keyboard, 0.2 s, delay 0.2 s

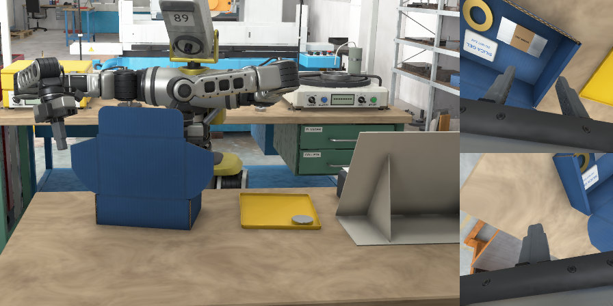R -438 420 1609, 22 93 -29, 85 -33 -41, 0. L -117 459 1527, 0 100 -6, 99 1 11, 62. Base. Camera 1433, 1 26 97, 100 -2 0

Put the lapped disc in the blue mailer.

L> d54 f2 s7 i1 q6
